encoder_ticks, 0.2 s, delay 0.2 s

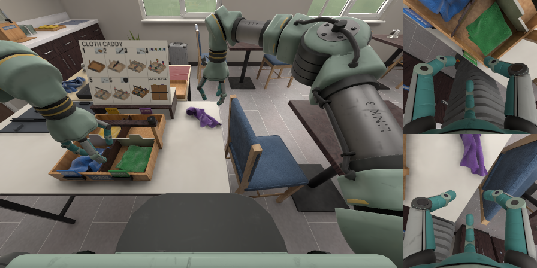R joints 110 7 -109 57 -99 107 -76, 603 -52 209, -1 0 -100, -2 -100 0, 59, tips 0 -38 147, 32 19 147, -32 19 147. L joints 123 68 -107 131 -109 113 4, 344 315 191, 0 0 -100, 94 -35 0, 60, tips 0 38 147, 33 -19 146, -33 -19 146. Torso joints 352. Base. Head 0 48. Camera 105 2 535, 67 0 -75, 0 -100 0
3303,2133,812,2701,927,3264,1179,59,0,-38,147,32,19,147,-32,19,147,3450,2819,825,3538,808,3331,2095,60,0,38,147,33,-19,146,-33,-19,146,352,0,0,2048,2048,2594

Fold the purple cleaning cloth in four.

3299,2177,815,2745,915,3254,1364,57,0,-37,147,31,18,147,-32,18,147,3428,2724,869,3531,854,3301,2111,59,0,38,147,32,-18,146,-32,-19,146,352,0,0,2048,2047,2594
